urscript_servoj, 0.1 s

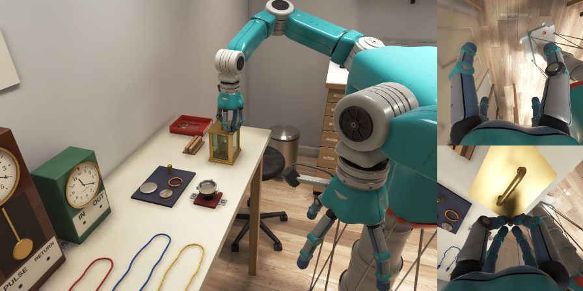R joints 102 61 -100 104 -74 71 85, 455 -227 146, 0 0 -100, -90 45 0, 14, tips 0 -14 123, 13 0 123, 0 13 123, -14 0 123. L joints 81 98 -61 135 -67 91 -9, 299 340 234, 0 0 -100, 40 -91 0, 126, tips 0 73 123, 73 0 123, 0 -73 123, -73 0 123. Torso joints 506. Base. Camera 473 663 604, 2 -86 -51, -100 -1 -3
servoj([1.7750, 1.0596, -1.7402, 1.8232, -1.2887, 1.2393, 1.4818]) # right
rq_move(228) # right
set_thumb([0.000, -0.014, 0.123]) # right
set_index([0.013, 0.000, 0.123]) # right
set_middle([0.000, 0.013, 0.123]) # right
set_ring([-0.014, 0.000, 0.123]) # right
servoj([1.4208, 1.7103, -1.0602, 2.3517, -1.1646, 1.5881, -0.1616]) # left
rq_move(0) # left
set_thumb([0.000, 0.073, 0.123]) # left
set_index([0.073, 0.000, 0.123]) # left
set_middle([0.000, -0.073, 0.123]) # left
set_ring([-0.073, 0.000, 0.123]) # left
set_torso([0.506])
set_base([0.000, 0.000, 0.0000])

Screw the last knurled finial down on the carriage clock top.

servoj([1.7350, 1.0656, -1.6832, 1.8287, -1.3189, 1.2718, 0.9724]) # right
rq_move(226) # right
set_middle([0.000, 0.014, 0.123]) # right
servoj([1.4216, 1.7096, -1.0598, 2.3512, -1.1641, 1.5890, -0.1607]) # left
set_base([0.000, 0.000, 0.0004])
